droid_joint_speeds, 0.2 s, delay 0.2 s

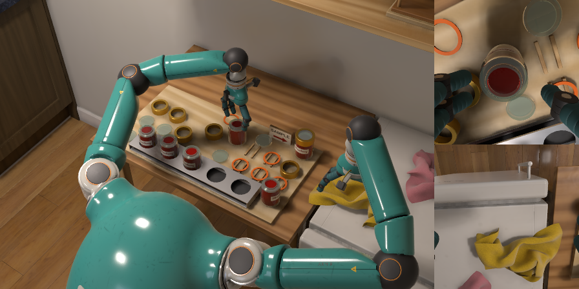R joints 152 103 -86 113 122 -113 -43, 375 -344 236, 0 0 -100, 0 100 0, 126, tips 0 -75 146, 12 74 147, -12 74 147. L joints 127 54 -77 82 -75 97 -58, 566 109 114, 0 0 -100, -43 -90 0, 65, tips 0 42 146, 12 -40 146, -12 -41 146. Torso joints 363. Base. Camera -513 -597 1383, 55 40 -73, 56 -83 -4

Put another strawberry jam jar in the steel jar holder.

[0.00, -0.01, 0.00, 0.00, 0.00, 0.00, 0.00, 0.00, 0.000, 0.000, 0.000, 0.000, 0.000, 0.000, 0.000, 0.000, 0.000, -0.16, 0.03, -0.03, 0.12, -0.10, -0.15, 0.03, 0.48, 0.000, 0.000, 0.000, 0.000, 0.000, 0.000, 0.000, 0.000, 0.000, 0.000, 0.000, 0.000, 0.00]
